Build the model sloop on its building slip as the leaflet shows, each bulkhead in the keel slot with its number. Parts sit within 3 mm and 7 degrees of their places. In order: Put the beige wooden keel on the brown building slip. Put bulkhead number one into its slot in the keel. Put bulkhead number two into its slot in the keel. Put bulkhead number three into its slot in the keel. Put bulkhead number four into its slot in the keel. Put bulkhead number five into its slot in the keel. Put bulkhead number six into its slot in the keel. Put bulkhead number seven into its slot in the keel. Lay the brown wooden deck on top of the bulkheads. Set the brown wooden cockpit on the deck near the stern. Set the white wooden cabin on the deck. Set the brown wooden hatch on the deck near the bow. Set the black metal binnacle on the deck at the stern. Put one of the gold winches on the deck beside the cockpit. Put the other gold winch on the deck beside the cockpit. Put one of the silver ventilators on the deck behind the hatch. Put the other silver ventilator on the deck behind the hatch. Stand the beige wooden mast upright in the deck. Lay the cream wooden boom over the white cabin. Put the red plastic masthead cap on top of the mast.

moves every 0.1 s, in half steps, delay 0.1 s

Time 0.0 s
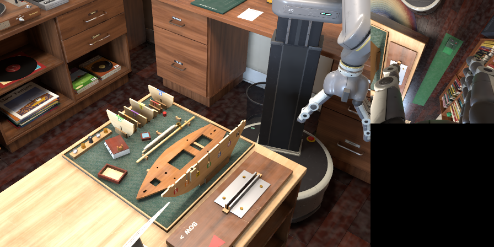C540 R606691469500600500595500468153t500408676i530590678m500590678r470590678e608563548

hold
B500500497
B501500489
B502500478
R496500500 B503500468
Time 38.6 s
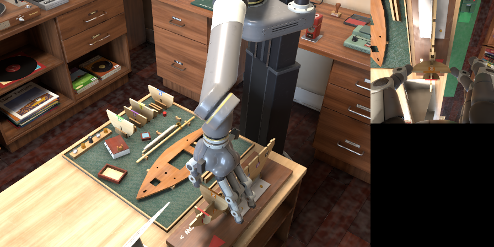C540 R517708420501600497577497436092t500440676i530595676m500555678r470597676e531599510

R498510498
hold
hold
R500500500
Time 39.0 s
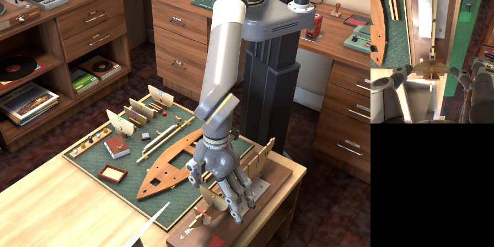C540 R517708420501600496577497436092t500440676i530595676m500555678r470597676e531599510

R500494500
R498492498
hold
hold
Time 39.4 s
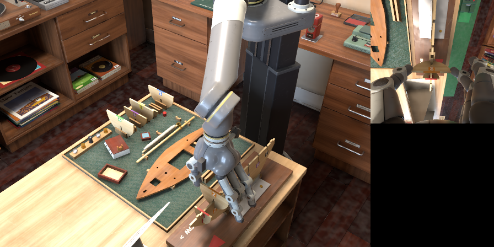C540 R517707420501600497577497436092t500440676i530595676m500555678r470597676e531598510

hold
R498504498500500498500
R496508496500500496500
R496510496
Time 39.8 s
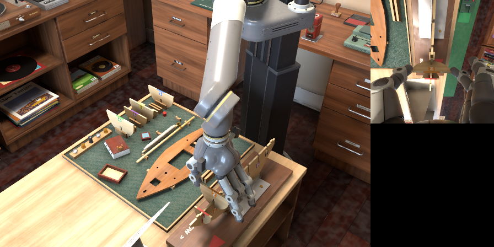C540 R517707420502600497576496436092t500440676i530595676m500555678r470597676e530599510

R498512498
R498510498
R498508498
R496506498
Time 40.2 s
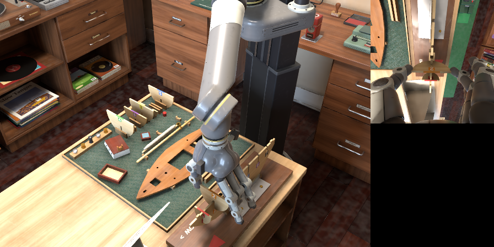C540 R517709420503600497576496436092t500440676i530595676m500555678r470597676e530600510

hold
hold
hold
R498526498
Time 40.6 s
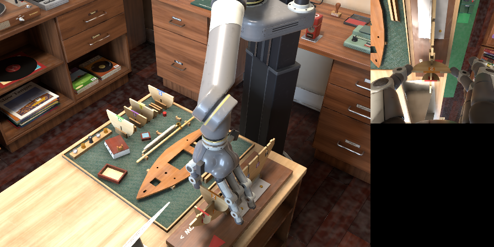C540 R517709420503600497576496436092t500440676i530595676m500555678r470597676e530600510

R498546498500500502500
R498542498
R498520496
R498506498
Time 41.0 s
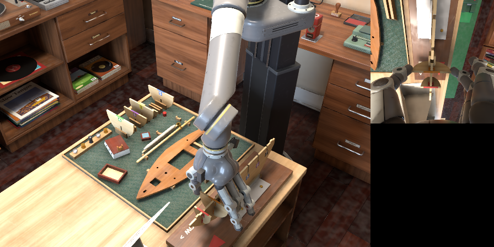C540 R517716420502600497576497436092t500440676i530595676m500555678r470597676e530604508

hold
hold
hold
hold
Rt500505500m500492500
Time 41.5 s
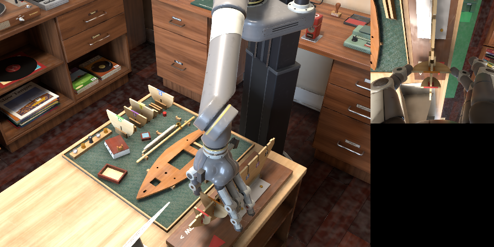C540 R517716420502600496576497436092t500440676i530595676m500555678r470597676e530604508

R498502498t500500499m500499500
Rt500498500m500501500
Rt500497501m500502500
R498502498t500496501m500504500
R498496498t500489501i500509496m500512500r500508496
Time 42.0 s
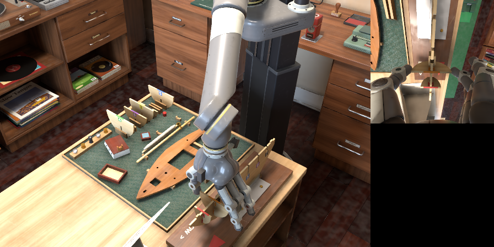C540 R517716420502600497576497436097t500437676i530595676m500557678r470597676e530604508

R496474498t500484502i500519490m500521500r500516491
R494454502t500486501i500520488m500517500r500520487
R481458529t500490499i500516489r500515489
R464476565t500496499i500512491r500509492
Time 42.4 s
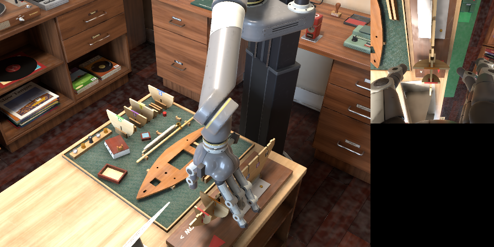C540 R516709421502600496577496436133t500421677i530614666m500577678r470614666e529596511

R449492591t500499499i500508493r500509492
R443502604i500505496r500508493
R443510610t500500499i500502498
R443514610504500500500i500504496r500506495
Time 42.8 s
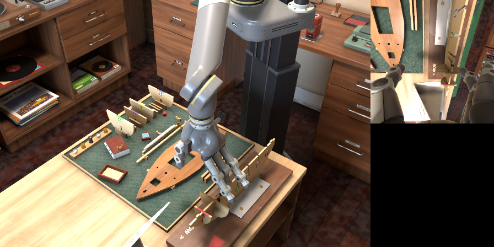C540 R506707442501600496576496436135t500420676i530622660m500578678r470619662e521578522

R443516610i500503497r500503497
R441516608i500504497r500505496e477450549
R441516608e477454547
R443518610i500502498r500502498e475460549
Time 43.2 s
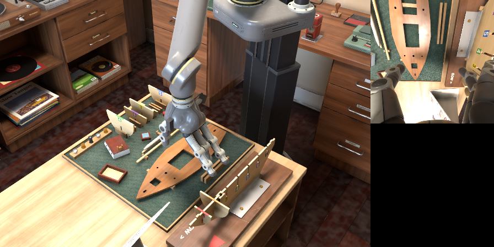C540 R494710466501600497577497436136t500419676i530624658m500578678r470624658e514569532

R443518610
R441518610
R441518608
R443518608
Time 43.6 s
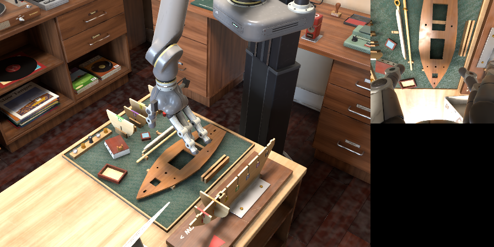C540 R482713491501600497577497436136t500419676i530625657m500578678r470625657e505564544

R443518608504500500500
R441516608
R441518608
R443518610
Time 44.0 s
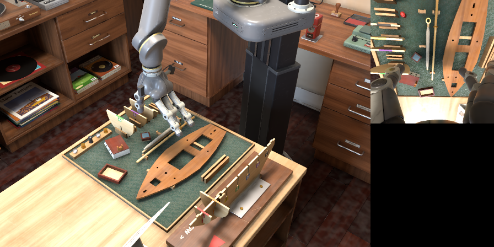C540 R471716512501600498577498436136t500419676i530625657m500578678r470625657e498562553

R443518610
R443518604e472492555
R453516585e481494543
R466512559e487494536
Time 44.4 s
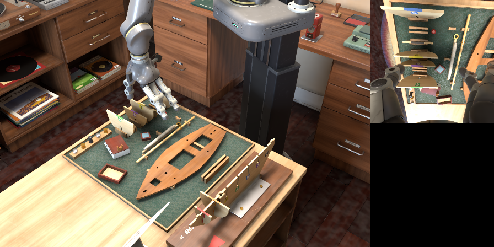C540 R458719539501600498577498436136t500419676i530625657m500578678r470625657e487563568

R481510531e497494518
R494508510e504494502
R498508498e508494498
R498506498502500500500e508492498
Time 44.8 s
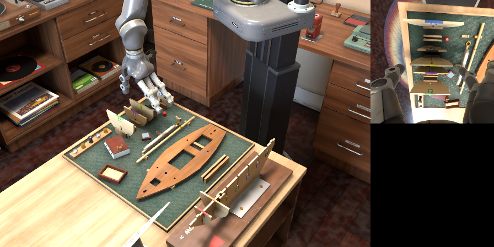C540 R455721545501600498577498436136t500419676i530625657m500578678r470625657e485563570

Re508492500
hold
hold
hold
R498526498
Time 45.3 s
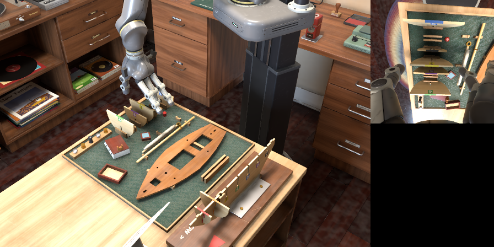C540 R455721545501600499577498436136t500419676i530625657m500578678r470625657e485564570

R496546498
R496542498
R498524498
R498510500500500502500
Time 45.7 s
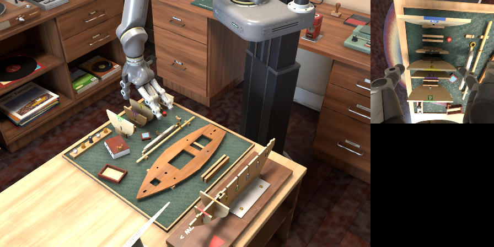C540 R455728545502600499577498436136t500419676i530625657m500578678r470625657e482569568

R498504500
hold
hold
R498504500t500505500m500496500
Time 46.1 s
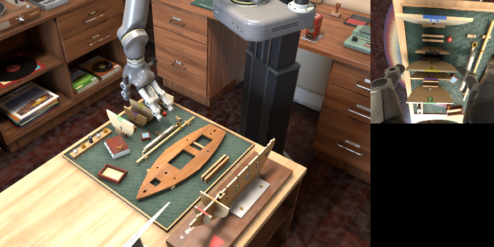C540 R455729545501600499577499436135t500419676i530625657m500578678r470625657e482569567

hold
Rm500495500
R498504500t500503500m500495500
Rm500495500
Rt500502500m500495500
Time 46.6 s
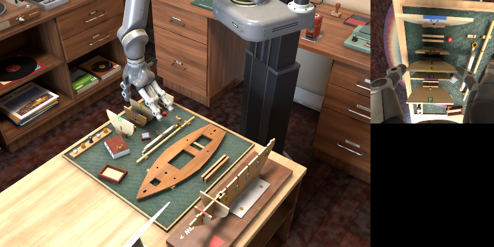C540 R455729545501600499577499436124t500425676i530625657m500571678r470625657e482569567

Rt500500501m500498500
Rt500504501i500496503m500493501r500497503
R498498498t500508502i500493506m500487502r500493506
R498492498t500509502i500493506m500486502r500493506
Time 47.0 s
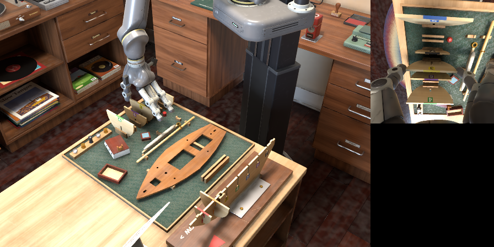C540 R455728545501600499577499436121t500425676i530621660m500569678r470622659e482569567

R498476500t500511501i500492506m500485501r500492506
R498460498i500492506r500492506
R506440484i500492506r500492506
R519428467i500492505r500492505
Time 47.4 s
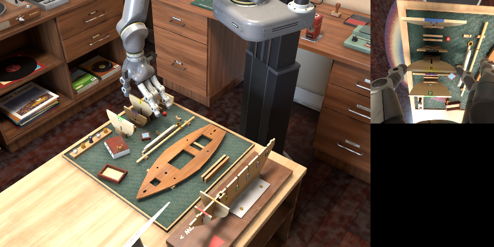C540 R456719544501600499577499436119t500426676i530612667m500569678r470612667e487562570

R534430437i500492505r500492505
R551442415i500492505r500492505
R559458400i500492504r500492505
R563470394500500498500
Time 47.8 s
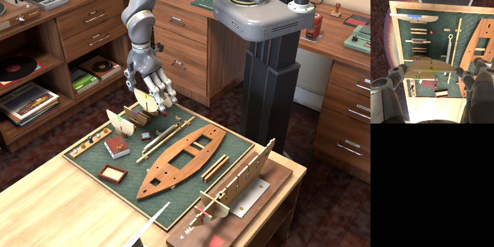C540 R466706527500600499577499436119t500427676i530602673m500569678r470602673e500554564

R563478394
R563484394i500495502
R563488392
R563492392e549504451
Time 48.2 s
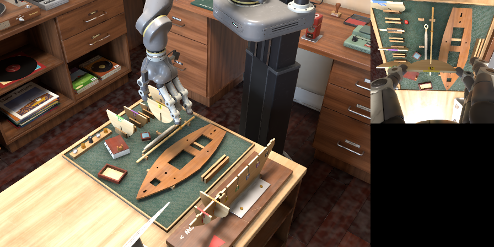C540 R480701504501600499577499436118t500427676i530595676m500568678r470599675e508554554

R563492392e549506451
R565492392e545510453
R565492392e543514455
R563492392e543516455
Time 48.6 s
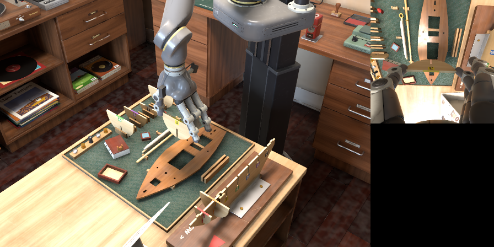C540 R495699480501600499576499436117t500427676i530594676m500568678r470599675e517558542

R565492392e541520453
R565492390e541524453
R563494390e543530453
R563494392e543536455
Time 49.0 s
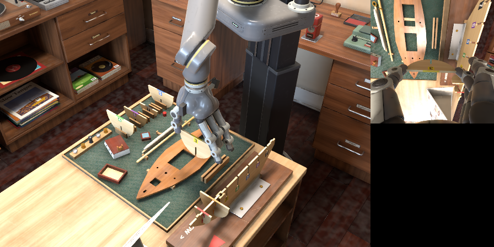C540 R509696456501600500576499436117t500427676i530594676m500568678r470599675e524566530

R565492392e543540455
R561492396498500498500e543544455
R551494413e537538465
R534498439
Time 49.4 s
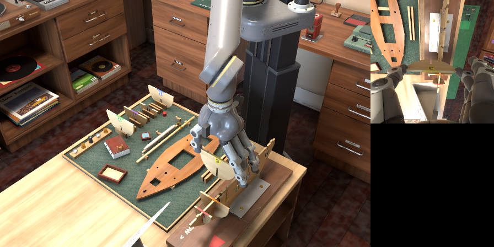C540 R523694434502600500576498436117t500427676i530594676m500568678r470599675e532578519

R515502468
R502506490
R496508500
hold
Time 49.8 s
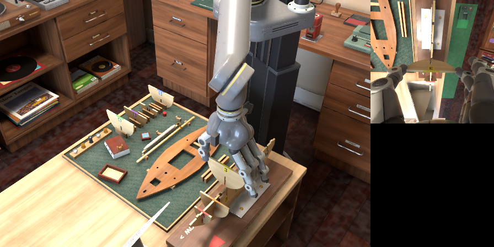C540 R525695430502600499576498436117t500427676i530594676m500568678r470599675e533581517

hold
R498502498
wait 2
R500508498
R502512496
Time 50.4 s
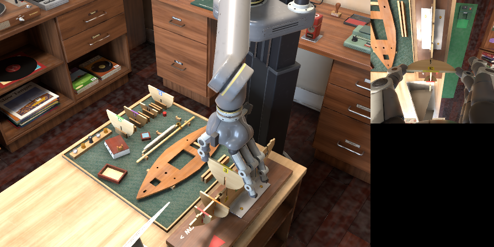C540 R525695430502600499576498436117t500427676i530594676m500568678r470599675e533582517

R500512496498500498500
R498510498
R496510498500500500500
R498508498
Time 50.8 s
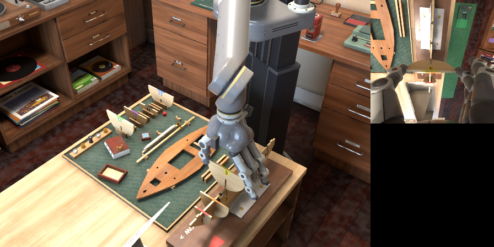C540 R526697430503600498576497436117t500427676i530594676m500568678r470599675e532583516

R498506498
R498504500
R498504500
hold
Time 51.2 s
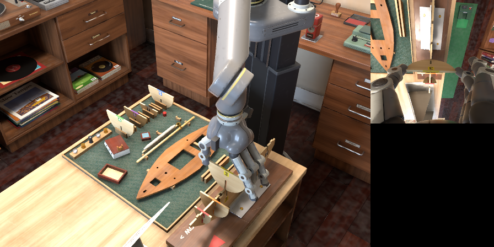C540 R526698430502600498576497436117t500427676i530594676m500568678r470599675e532583516

hold
R498532500
R498556502
R498548500
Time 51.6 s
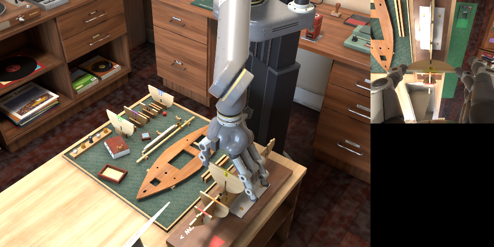C540 R526702430502600498576497436117t500427676i530594676m500568678r470599675e532586515

R498522498
R498508500
R498508500
hold
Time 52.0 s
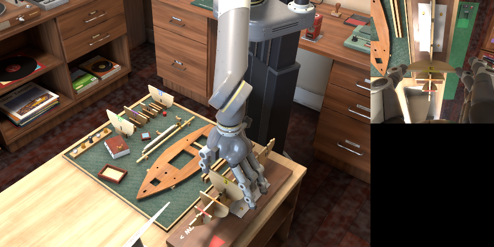C540 R526707430502600498576497436117t500427676i530594676m500568678r470599675e532587514

R498506498
hold
hold
hold
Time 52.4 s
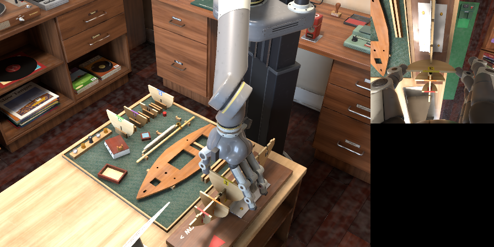C540 R526707430502600498576497436117t500427676i530594676m500568678r470599675e532588514

R498532498498500500500
R498556498498500502500
R498550500
R498524498
